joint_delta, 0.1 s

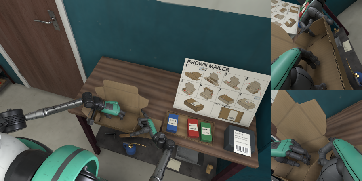R joints 9 30 -9 61 124 -66 -32, 441 -213 821, -13 96 -23, 99 14 5, 89, tips 11 -13 122, 20 38 68, 0 144 111, -10 40 66, -20 39 59. L joints 35 11 -57 80 40 -52 -27, 459 -96 799, 18 2 -98, -29 96 -3, 45, tips 16 -18 124, 24 -79 126, 7 -77 126, -10 -40 66, -21 -40 59. Torso joints 324. Base. Camera -8 -387 1737, 58 21 -79, 33 -95 -1

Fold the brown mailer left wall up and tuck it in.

R513492491476500487502481t501510502i500500500m499494505r500500500l499500501 L499492496472495509496495t504494500i499497501r500500500l500500500 T499 B500500500
